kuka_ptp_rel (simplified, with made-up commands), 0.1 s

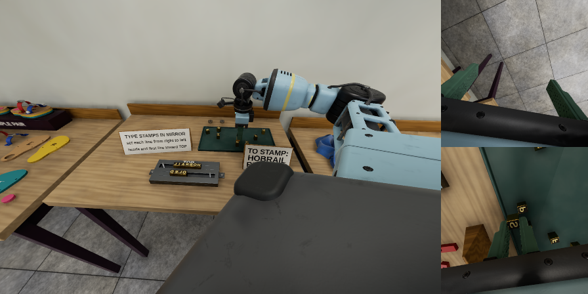R joints 104 87 -75 105 -91 92 -14, 410 -519 79, 0 -1 -100, 53 -85 1, 17. L joints 149 55 -87 106 -62 112 -122, 419 285 313, 0 0 -100, 0 100 0, 110. Torso joints 407. Base. Head -52 41. Camera 165 -67 460, 46 -59 -66, -79 -61 0

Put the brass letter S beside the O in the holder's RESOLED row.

R: PTP_REL {A1 -0.06, A2 -2.67, A3 0.59, A4 1.00, A5 -0.07, A6 0.67, A7 3.31}
R: GRIP(0.1)
